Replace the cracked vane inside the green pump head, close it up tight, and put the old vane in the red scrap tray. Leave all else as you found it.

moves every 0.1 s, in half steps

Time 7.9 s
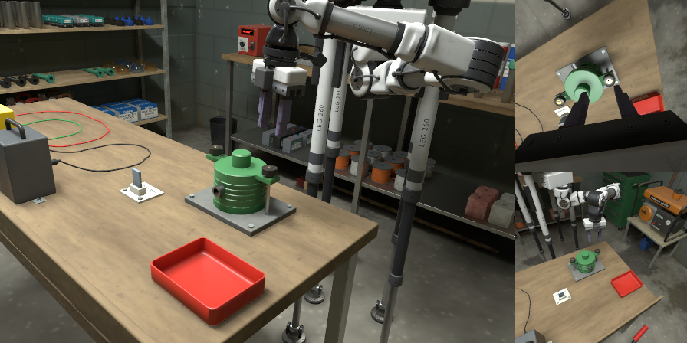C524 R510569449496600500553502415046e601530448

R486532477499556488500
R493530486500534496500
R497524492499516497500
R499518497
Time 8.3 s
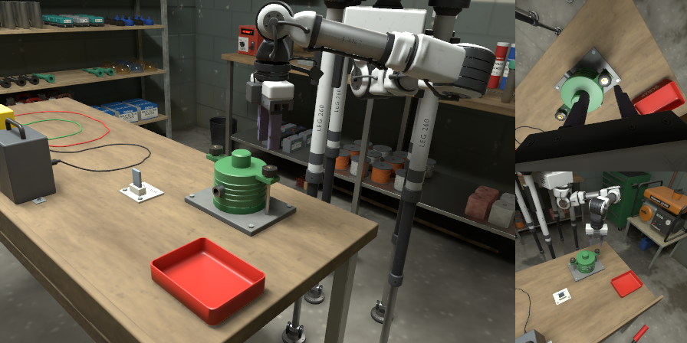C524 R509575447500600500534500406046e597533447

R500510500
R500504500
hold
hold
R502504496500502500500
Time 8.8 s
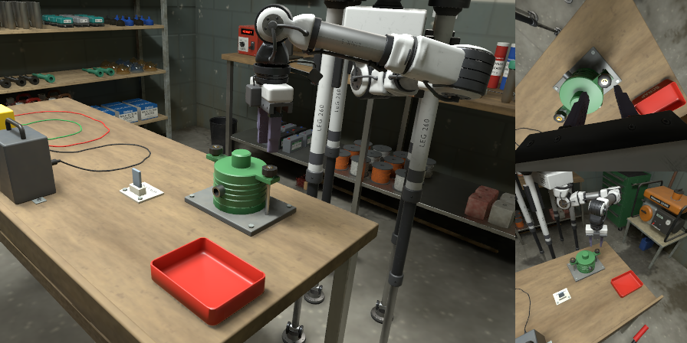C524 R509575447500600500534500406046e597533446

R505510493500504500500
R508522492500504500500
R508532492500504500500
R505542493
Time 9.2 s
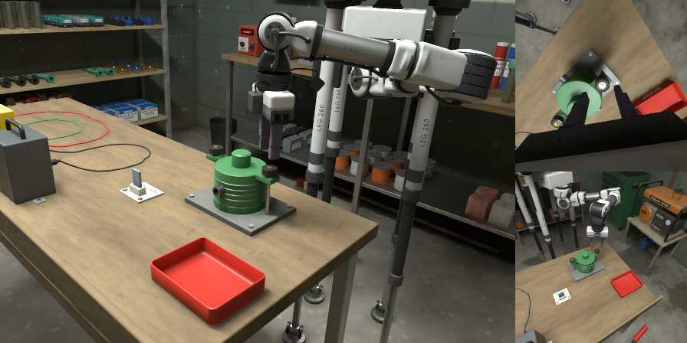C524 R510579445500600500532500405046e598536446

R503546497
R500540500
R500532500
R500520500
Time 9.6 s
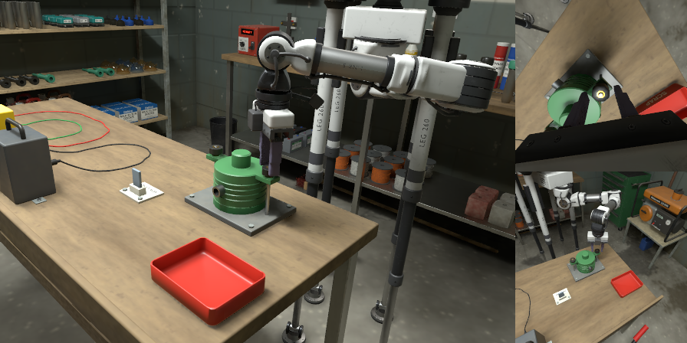C524 R510588445501600500531500405046e599540446

R500514500
hold
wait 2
R500500500500500500475
hold
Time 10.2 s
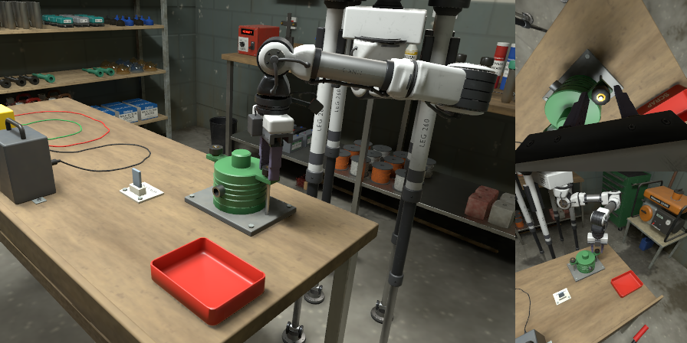C524 R510590445501600500531500405046e599541446

hold
hold
hold
hold
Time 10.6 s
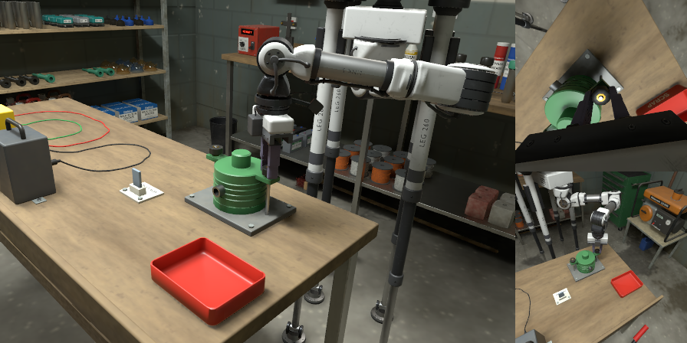C524 R510590445501600500531500405030e599541446

hold
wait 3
R500500500500454500500
R500500500500408500500
R500500500500384500500
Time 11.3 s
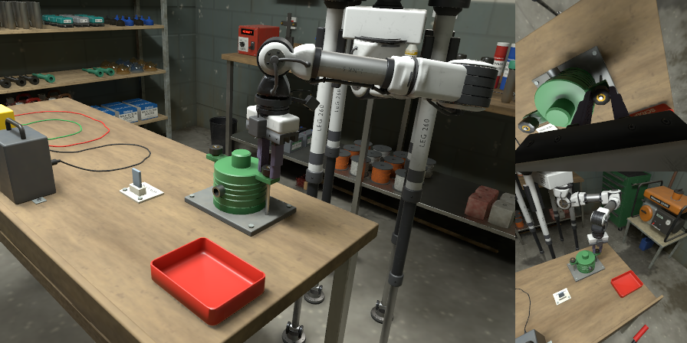C524 R510590445501600500567499425030e599539446

R500500500500384500500
R499500502500384500500
R499500502500382500500
R499500502500382500500
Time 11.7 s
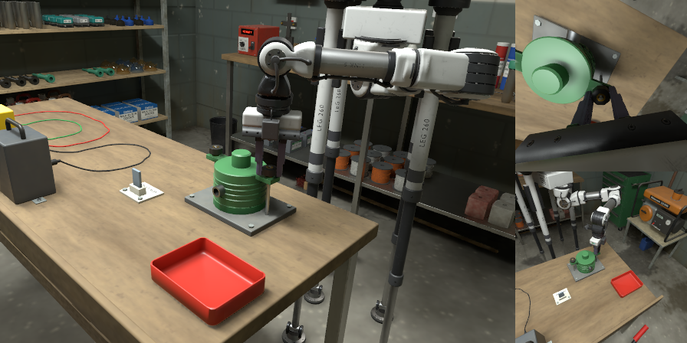C524 R511589445500600500600500499030e600534447

R499500502500382500500
R497500503500384500500
R497500503500384500500
R497500503500382500500
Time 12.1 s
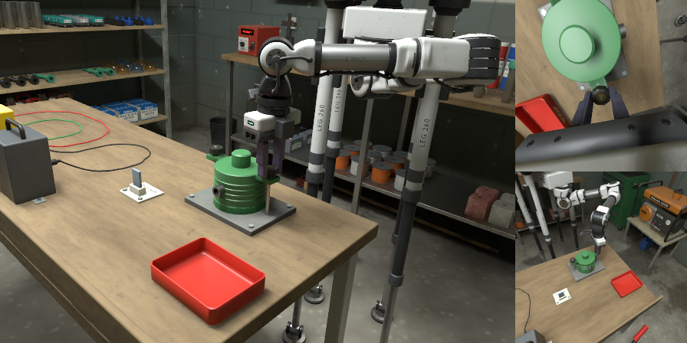C524 R511589445500600500568500573030e600528448

R497500503500382500500
R497500501500382500500e498486504
R497500501500384500500e498500499
R497500501500384500490
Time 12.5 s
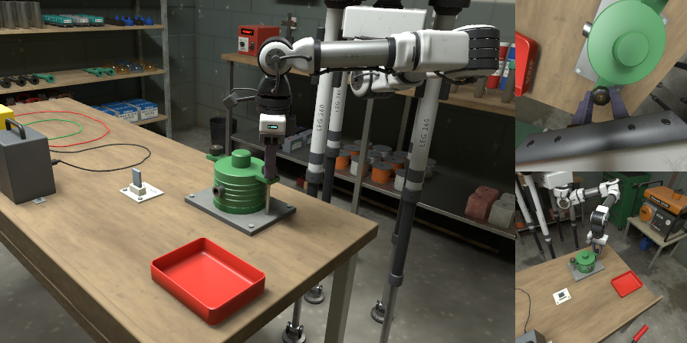C524 R511589445501600500492500600029e600524449

R497500501500382500500e499506497
R497500501500382500500
R497500501500382500500e497496501
R497500501500382500500e499508497
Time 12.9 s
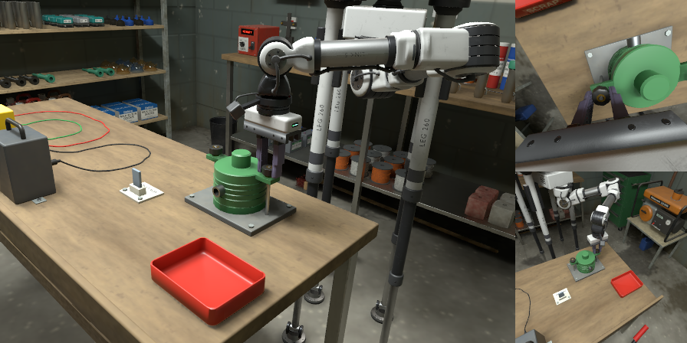C524 R511589445501600500420501560029e600523450

R497500501500382500500
R497500501500384500500e496504498
R497500501500384500500e499506497
R497500501500382500500
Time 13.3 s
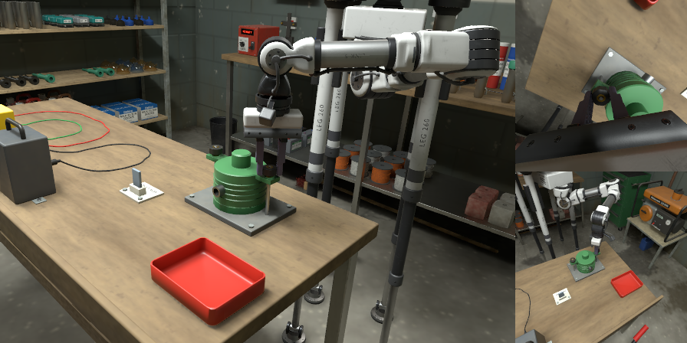C524 R511589445500600500402500482029e600525449

R497500501500382500500e496504498
R497500501500382500500e501506498
R497500501500390500512
R497500501500430500500
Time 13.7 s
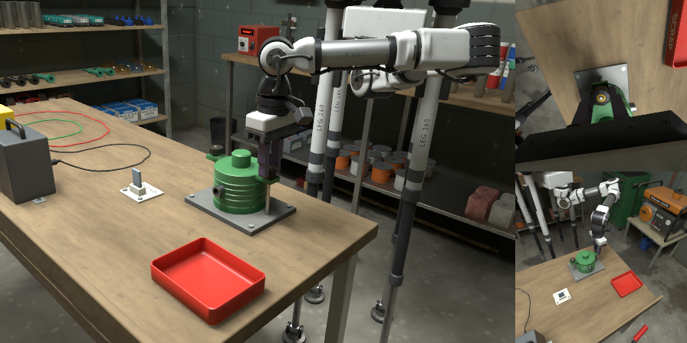C524 R511589445500600500444500417029e600524450

R497500501500472500500
hold
hold
hold
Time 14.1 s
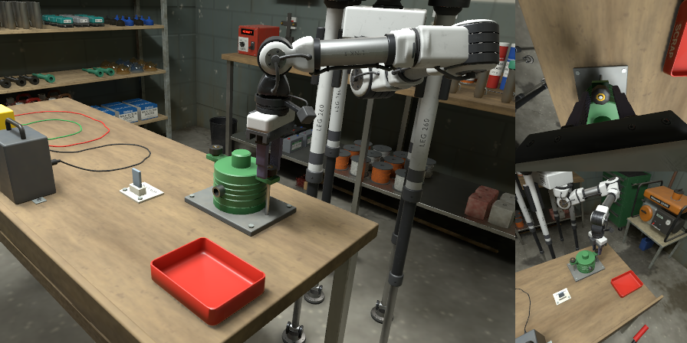C524 R510589445500600500448500415041e600522450

R500500500500508500500
R500500500500546500500
R500500500500588500500
R500500500500612500500e501538487
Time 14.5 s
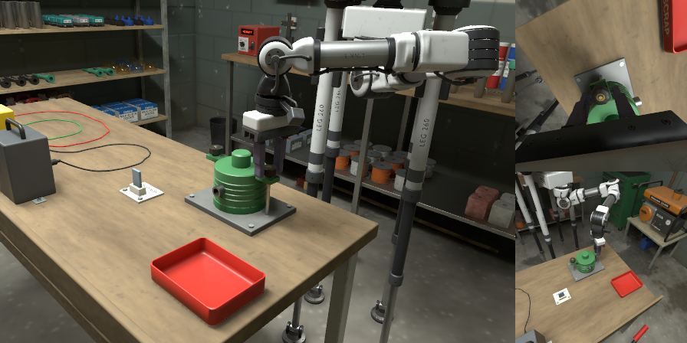C524 R510589445500600500418500442041e600525449

R501500498500618500500
R501500498500618500500
R500500500500618500500
R500500500500616500500
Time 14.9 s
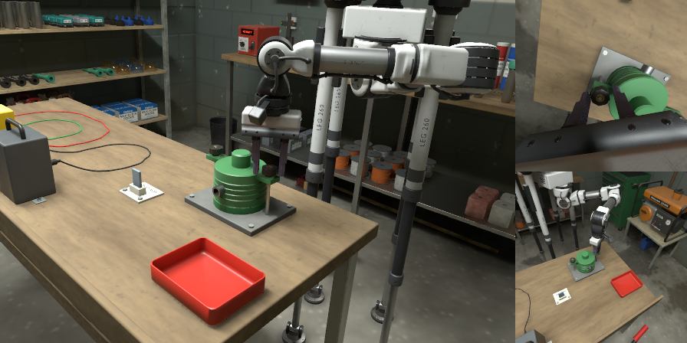C524 R510589445501600500403501522041e600532447

R500500500500616500500
R500500500499618502500
R500500500500618500500
R501500498500618500500
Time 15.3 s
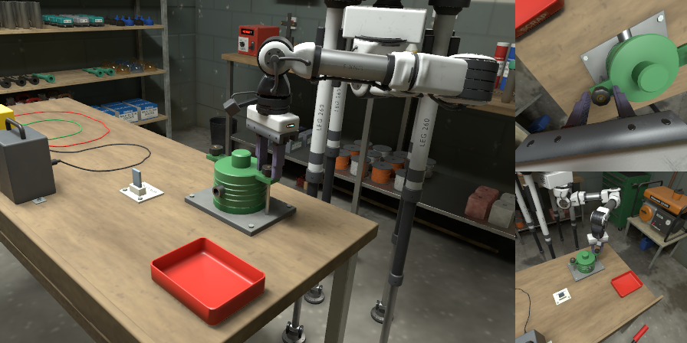C524 R510589445501600500451500587041e600536446

R500500500500616500500e498528495
R500500500500616500500
R500500500500618500500
R500500500500618500500
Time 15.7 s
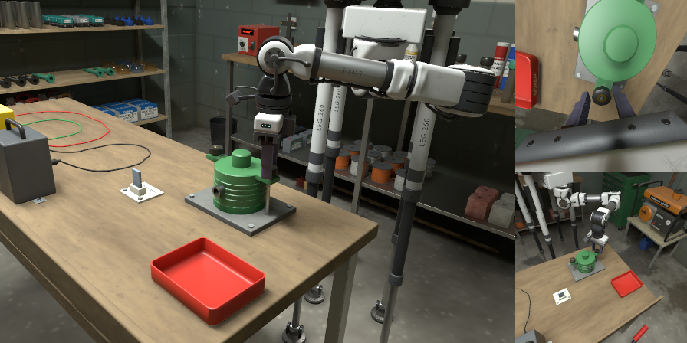C524 R510589445500600500532500595041e599541445

R500500500500618500500
R500500500500618500500
R500500500500616500500e504492502
R500500500500616500500
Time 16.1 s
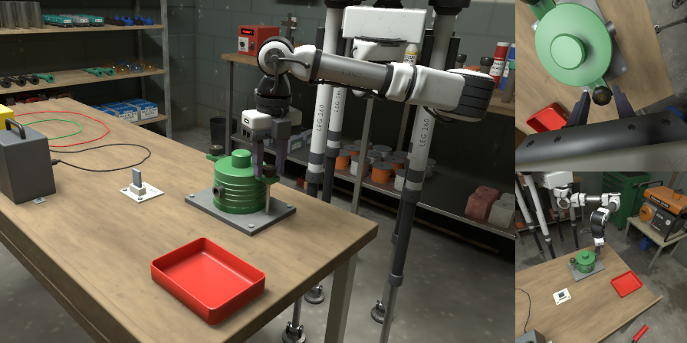C524 R510589445500600500591500541041e599543445

R500500500500618500500
R500500500500618500500
R501500498500618500500
R500500500500618500500e501482503
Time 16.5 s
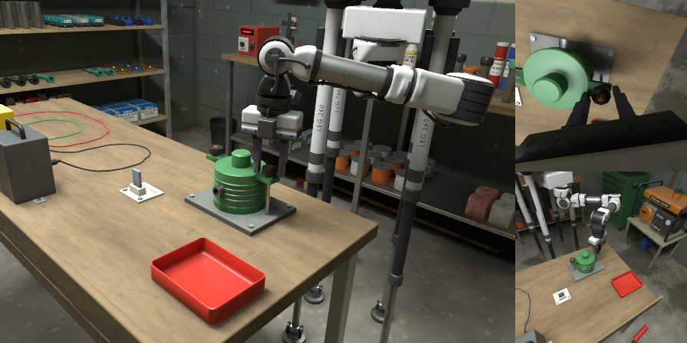C524 R510589445500600500591500459041e599545445

R500500500500616500500
R500500500500616500500
R500500500500610500500
R500500500500572500500
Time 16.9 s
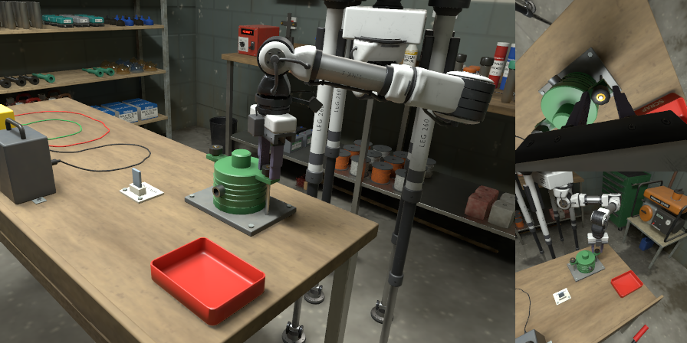C524 R510589445500600500536500407041e599544445

hold
R500500500
R500500500500500500480
hold
R500500500
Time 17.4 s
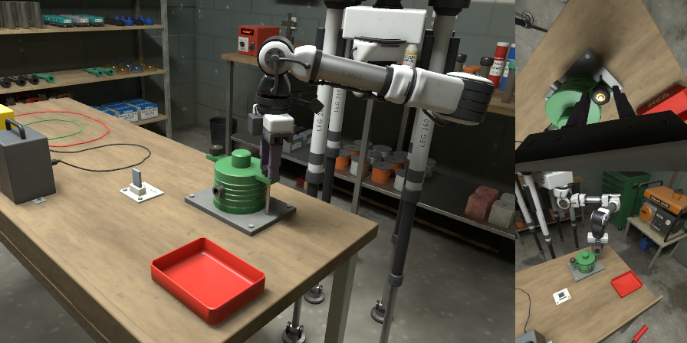C524 R510589445500600500531500405035e599545445

hold
hold
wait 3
R500500500500454500500
R500500500500408500500
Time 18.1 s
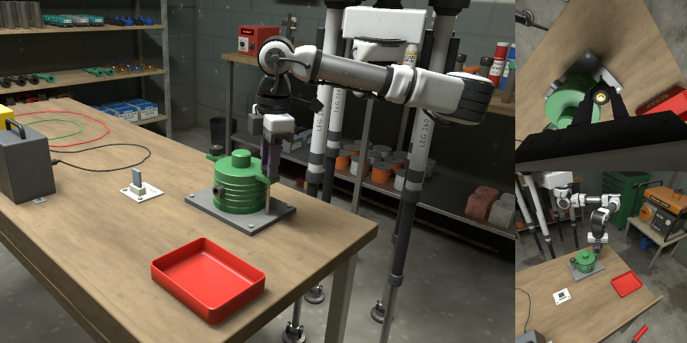C524 R510589445500600500541500409029e599544445

R500500500500384500500
R500500500500382500500
R500500500501382498500
R499500502501384498500
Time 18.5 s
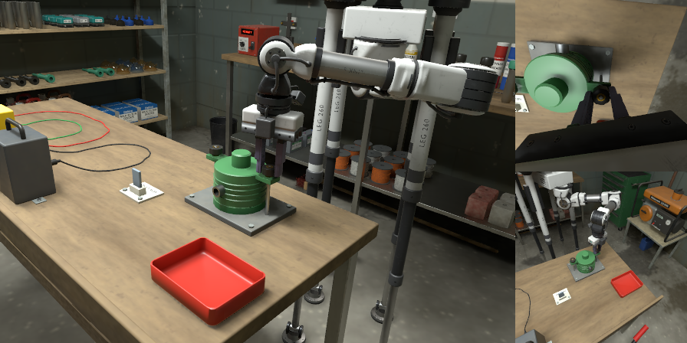C524 R510589445500600500595500468029e600540446

R499500502501384498500
R497500501501382498500
R497500501501382498500
R497500501500382500500
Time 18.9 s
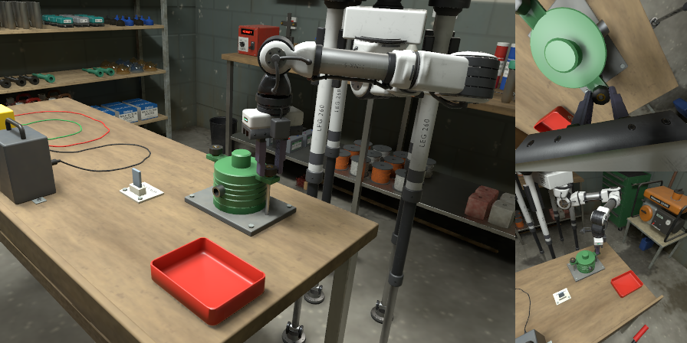C524 R511589445500600500587500549029e600535447

R497500501500382500500
R497500501500382500500
R497500503500384500500
R495500502500384500500
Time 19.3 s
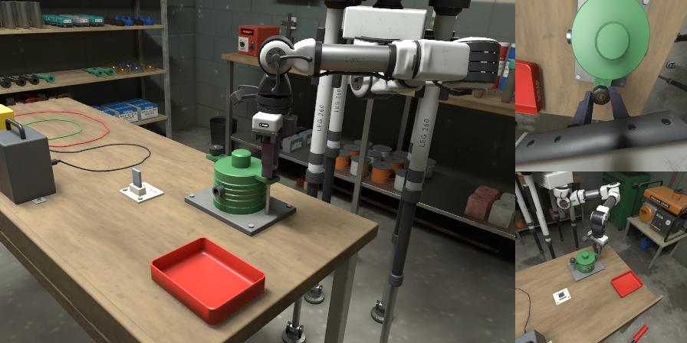C524 R511589445500600500522500597029e600529448

R495502502500382500500
R495502502500382500500
R496502500500384500500e496496500
R496502500500384500500e499504497
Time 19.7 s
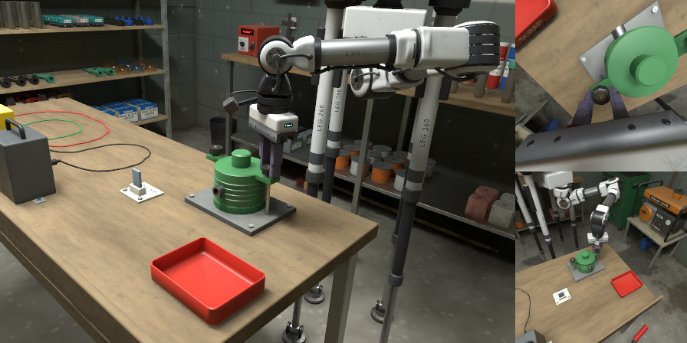C524 R511589445501600500443500582029e600524450

R496502500500382500500e498498499
R496500500500382500500e496504498
R496502500500382500500
R496500500500382500500e496504498
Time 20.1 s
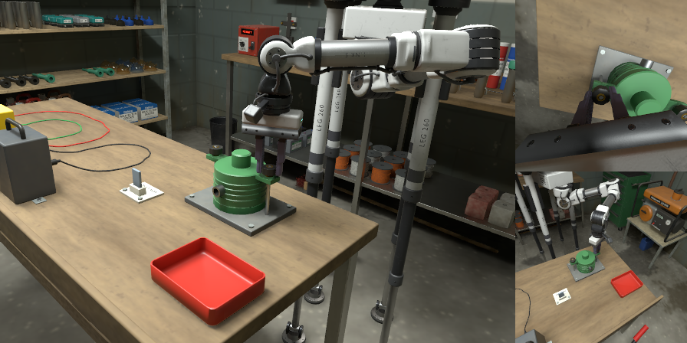C524 R511589445500600500401500513029e600524450

R496500500500382500500e497506497
R496502500500384500500
R497500501500384500500e496504498
R497500501500390500512e499508497
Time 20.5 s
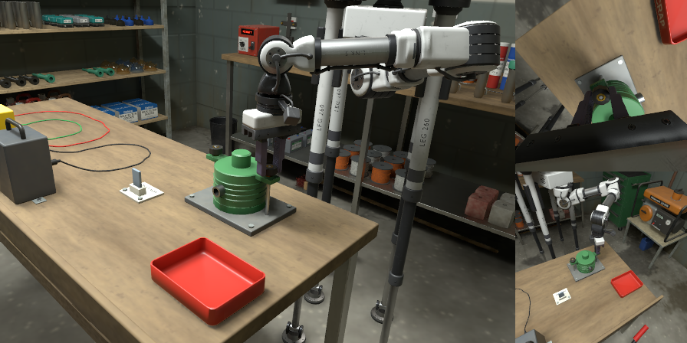C524 R511589445500600500424500435029e600524450

R497500501500428500500
hold
R497502501500496500500
hold
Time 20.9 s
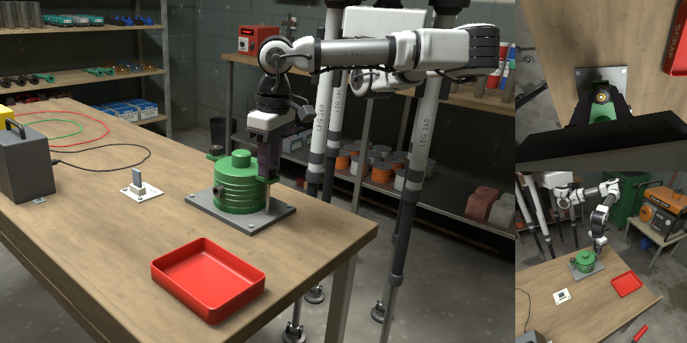C524 R510589445500600500448500415041e600524450

hold
R501498498500508500500
R501498498500546500500
R501500498500588500500
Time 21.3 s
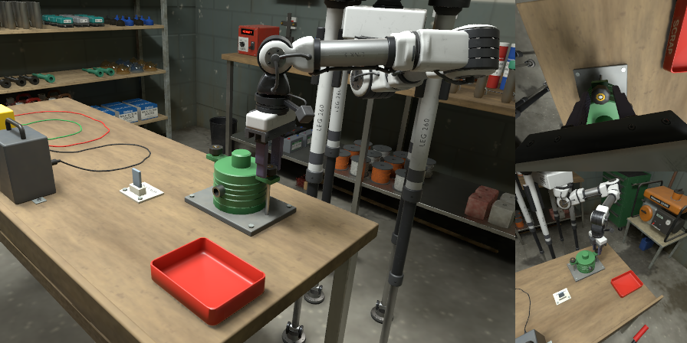C524 R510589445500600500438500422041e600525449

R500500500500612500500
R500500500500616500500
R500500500500618500500
R500500500500618500500e500534491
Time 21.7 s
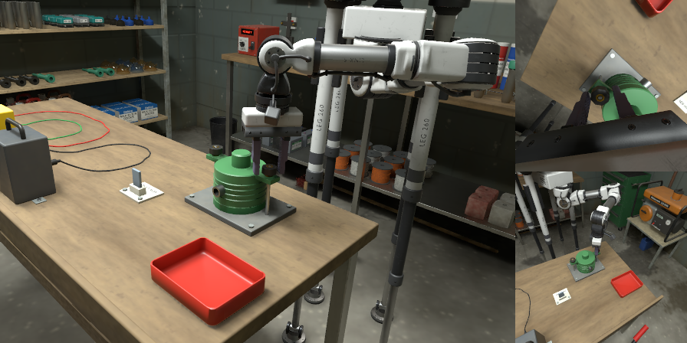C524 R510589445500600500400500491041e600531448

R500500500500618500500
R500500500500616500500
R502500501500616500500
R500500500500618500500
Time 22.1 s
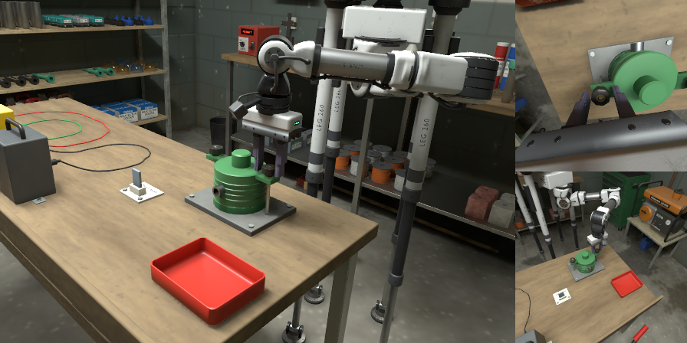C524 R510589445500600500426500568041e600536446

R501500498500618500500
R500500500500618500500
R500500500500616500500
R500500500500616500500
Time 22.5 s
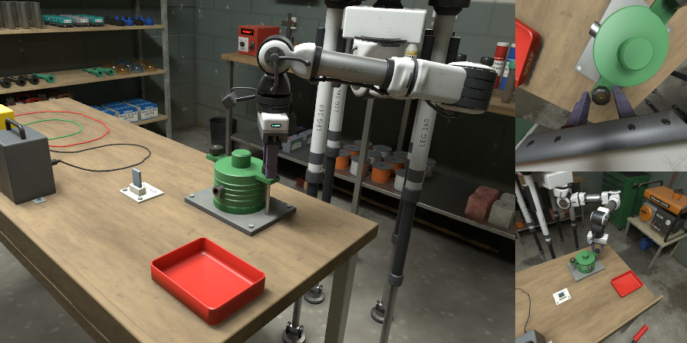C524 R510589445501600500501500600041e599540446

R500502500500618500500e495528496
R500502500500618500500e499518497
R500500500500618500500e499488502
R500498500500616500500
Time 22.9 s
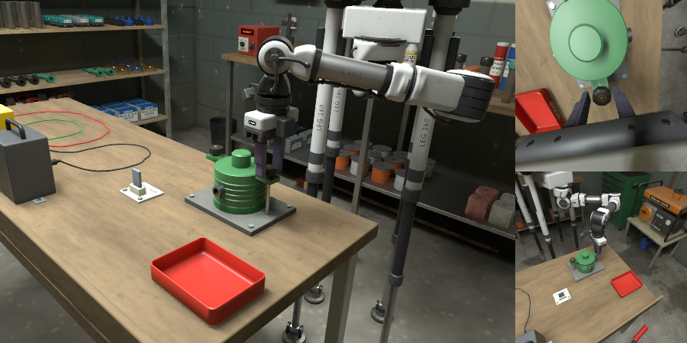C524 R510589445501600500575500566041e599543445

R500498500500616500500
R500500500500618500500
R500502500500618500500e498506499
R500500500500618500500e501482503
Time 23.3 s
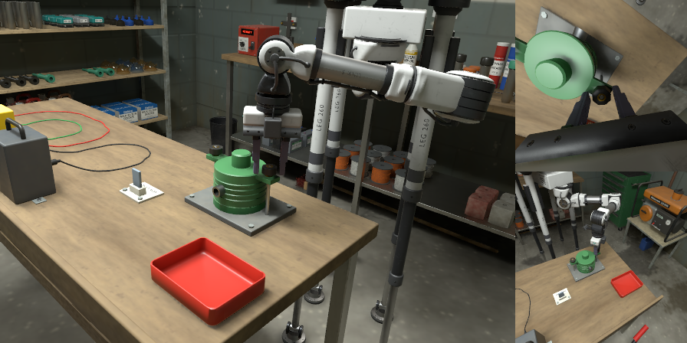C524 R510589445500600500599500489041e599544445

R500500500500618500500
R501500498500616500500
R500502500500616500500
R500500500500610500500
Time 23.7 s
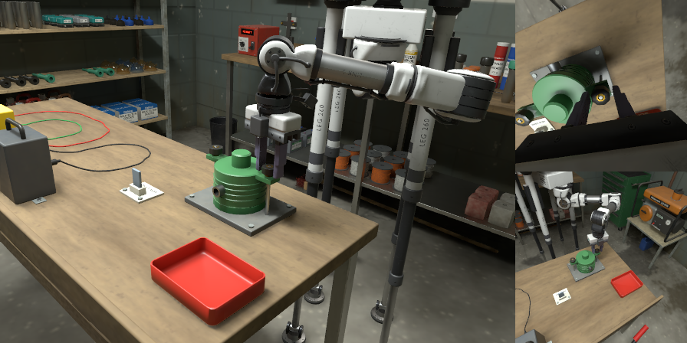C524 R510589445500600500559500420041e599544445

R500500500500572500500
hold
R500500500500504500500
R500500500500500500480
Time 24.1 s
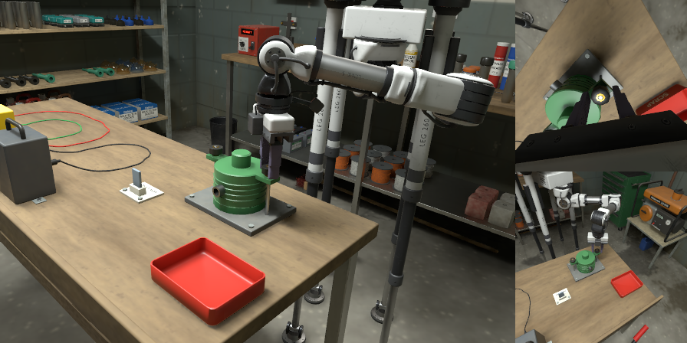C524 R510589445500600500531500405041e599545445

hold
R500500500
hold
hold
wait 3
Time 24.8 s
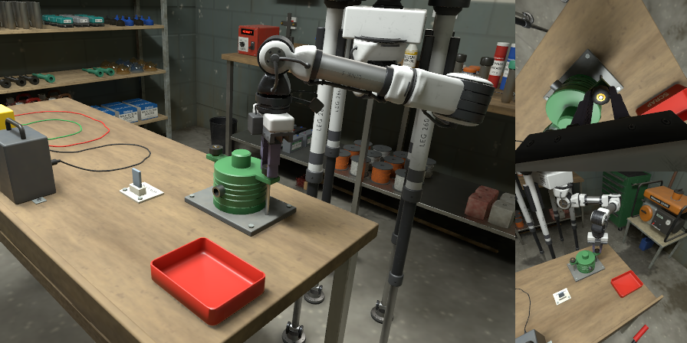C524 R510589445500600500531500405030e599545445

R500500500500454500500
R500500500500408500500
R500500500500384500500
R500500500500384500500
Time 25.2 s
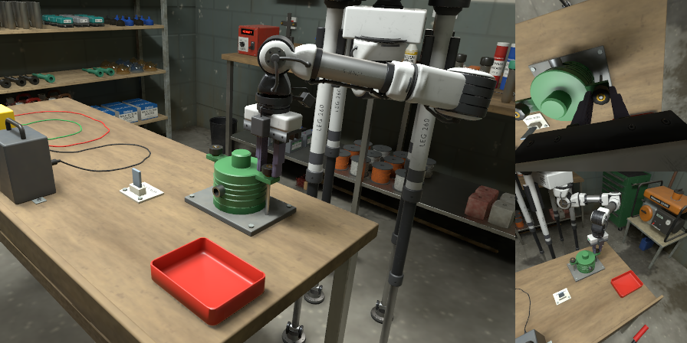C524 R510589445500600500581500441030e599543445

R500500500501382498500
R500500500501382498500
R499500502500382500500
R499500502500384500500
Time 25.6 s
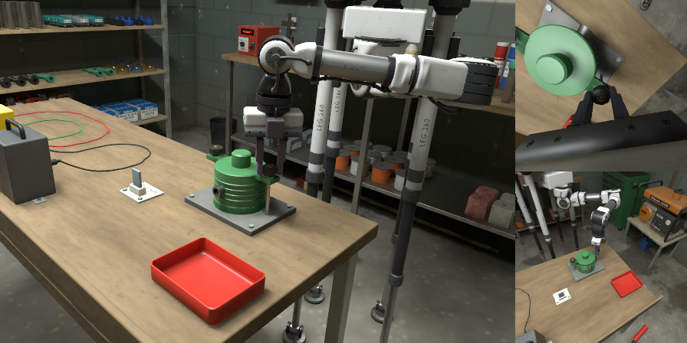C524 R511589445500600500598500520030e600538446

R497500501500384500500
R497500501500382500500
R497500501500382500500
R497500501500382500500
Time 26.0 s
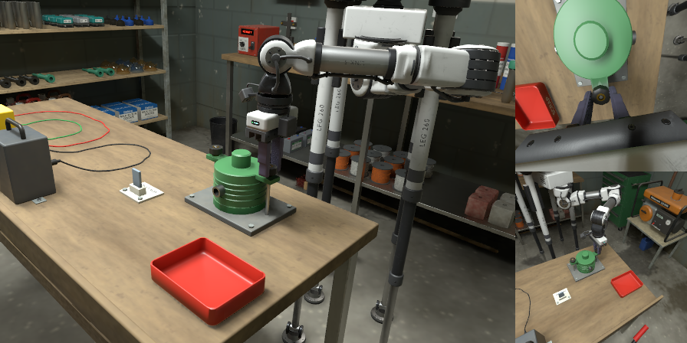C524 R511589445501600500551500586030e600533447

R497500503500384500500
R495500502500384500500
R495500502500382500500
R495500502500382500500
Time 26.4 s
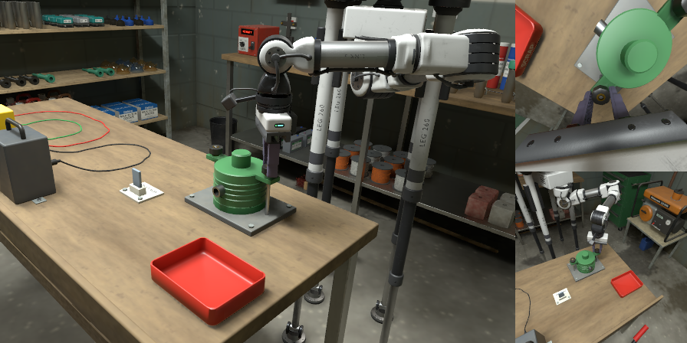C524 R511589445501600500471500596030e600526449

R496500500499382502500e499482506
R496500500499384502500e501506498
R496500500500384500500
R496500500500382500500e495492502
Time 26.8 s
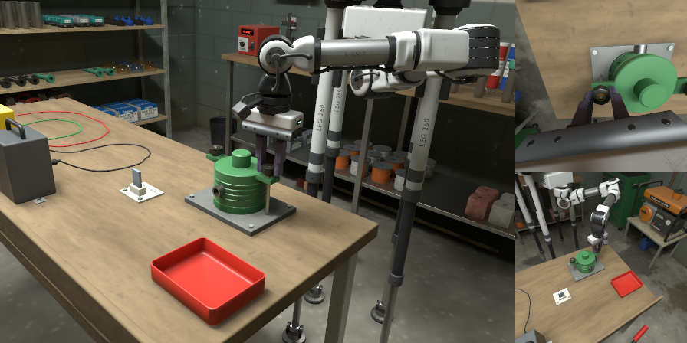C524 R511589445501600500410500543030e600524450

R496500500500382500500e498502499
R496500500498382499500e498500499
R496500500498382499500e496502498
R496500498500382500500e496504498
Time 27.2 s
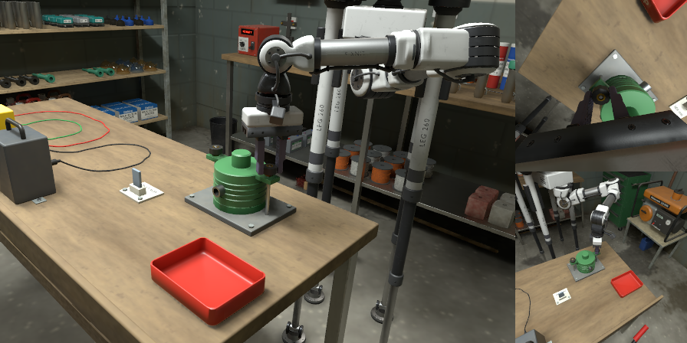C524 R511589445501600500408500461030e600524450

R497500501500384500500
R497500501500390500512e497478507
R497500501500428500500
hold
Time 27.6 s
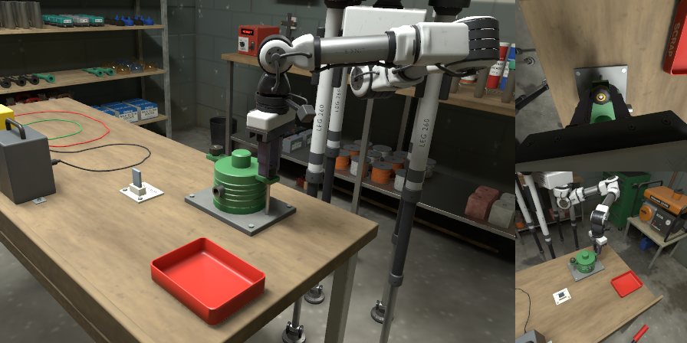C524 R510588445500600500448500415039e599521451

hold
R500500500500508500500
R501500498500546500500
R501500498500588500500
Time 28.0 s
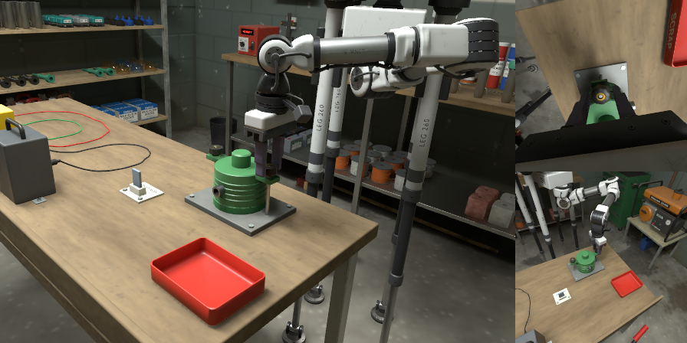C524 R510588445500600500431500427042e599522450

R501500498500612500500
R500500500500618500500
R500500500500618500500
R500500500500618500500
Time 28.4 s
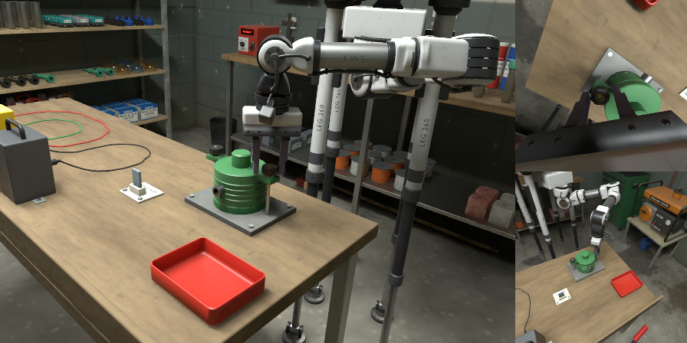C524 R510589445501600500400501502042e600528448

R500500500500616500500e502536490
R500500500500616500500
R500500500500618500500
R501500498500618500500
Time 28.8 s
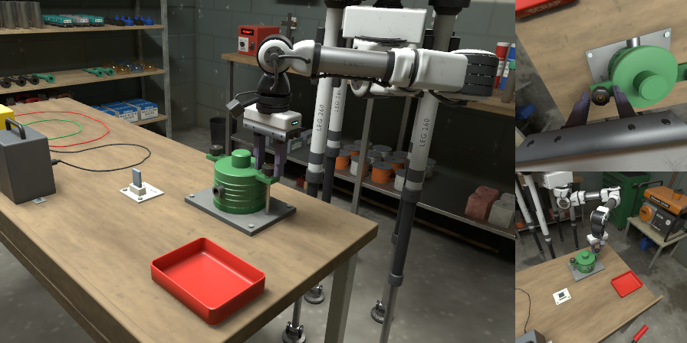C524 R510588445501600500434501575042e599535447

R500500500500618500500
R500500500500616500500
R500500500500616500500
R500500500502618501500
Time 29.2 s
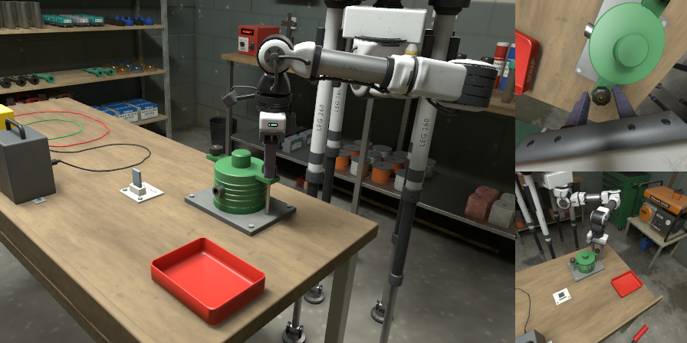C524 R510588445501600500511500599042e599539446

R500500500500618500500
R500500500500618500500
R500500500500618500500
R500500500500616500500e502496501
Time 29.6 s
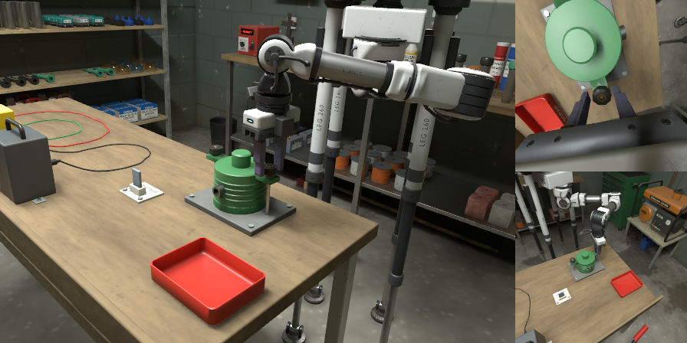C524 R510588445500600500581500558042e599543445

R500500500500616500500
R500500500500618500500
R500500500500618500500
R501500498500618500500
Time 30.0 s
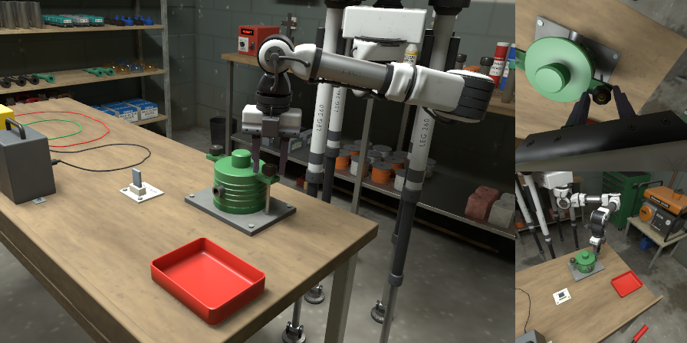C524 R510588445500600500598500479042e599544445

R500500500500618500500e501482503
R500500500500616500500
R500500500500616500500
R500502500500610500500
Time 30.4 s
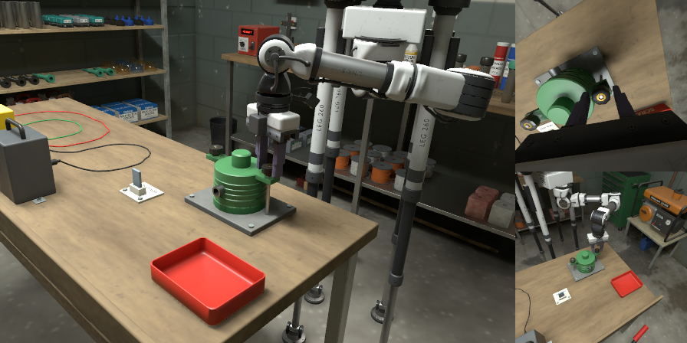C524 R510589445500600500551500414042e599543445

R500500500500572500500
hold
R500500500
R501502498500500500479
